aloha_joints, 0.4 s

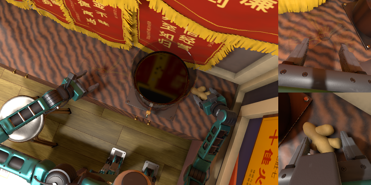R joints 26 5 3 90 31 -90 -42, 563 -181 18, 44 43 -79, 70 -71 0, 72. L joints 98 95 -118 125 -112 26 12, 430 324 97, 67 -34 -66, -46 -89 -1, 70. Torso joints 272. Camera 293 28 1267, 14 6 -99, 36 -93 -1
[1.707, 1.656, -2.055, 2.190, -1.952, 0.457, 0.203, 0.74, 0.460, 0.087, 0.057, 1.577, 0.536, -1.566, -0.729, 0.77, 0.272]

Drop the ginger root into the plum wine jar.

[1.707, 1.657, -2.055, 2.190, -1.952, 0.457, 0.203, 0.74, 0.492, 0.093, 0.055, 1.612, 0.541, -1.623, -0.695, 0.73, 0.272]
